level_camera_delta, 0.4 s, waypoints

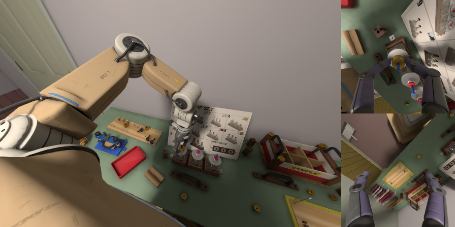R 407 267 -71, 0 100 0, -38 0 92, 126, tips 0 -74 146, 0 74 147. L 53 506 307, -1 100 0, 68 0 73, 32, tips 0 24 145, 0 -24 146. Base. Head 38 42. Camera 623, 0 67 74, 100 0 0

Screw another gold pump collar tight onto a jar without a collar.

R500500500500500500500t500500500i500500500 L476489523500478500504t500502500i500499500 B500500500
